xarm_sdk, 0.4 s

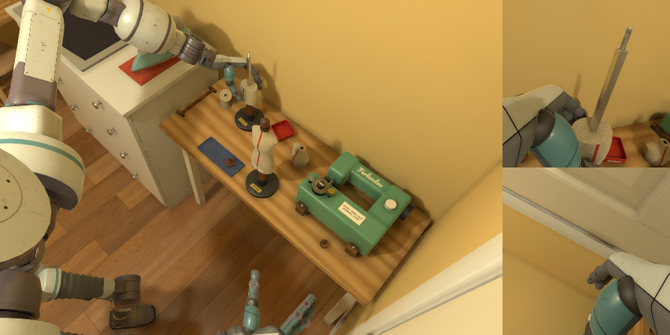R 641 -81 1022, 50 86 12, 86 -50 1, 119, tips 21 -14 152, 30 130 154, 6 130 155. L 635 659 920, 39 -58 -72, -82 -57 1, 64, tips 21 -15 153, 33 -99 155, 9 -100 155. Base. Camera 544 -291 1930, 6 52 -85, 99 -10 0
right.set_servo_cartesian([641.2, -81.5, 1022.3, 3.8, -83.1, -124.1])
right.set_gripper_position(850)
right.move_thumb(21.3, -13.6, 151.9)
right.move_index(29.9, 129.6, 153.6)
right.move_middle(5.7, 130.2, 154.5)
left.set_servo_cartesian([634.6, 659.2, 920.4, 179.2, -43.9, -54.9])
left.set_gripper_position(458)
left.move_thumb(21.4, -15.1, 153.3)
left.move_index(33.2, -99.2, 154.7)
left.move_middle(9.0, -100.2, 154.6)
base.move(0.0, 0.0, 0.0)

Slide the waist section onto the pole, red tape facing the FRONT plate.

right.set_servo_cartesian([641.2, -81.5, 1022.4, 3.8, -83.0, -124.1])
right.move_thumb(21.2, -13.5, 151.9)
left.set_servo_cartesian([631.3, 664.2, 927.9, 179.2, -43.9, -54.9])
left.set_gripper_position(504)
left.move_thumb(21.4, -11.5, 153.3)
left.move_index(33.3, -104.4, 154.7)
left.move_middle(9.0, -104.7, 154.6)
base.move(0.1, -0.1, 0.0)
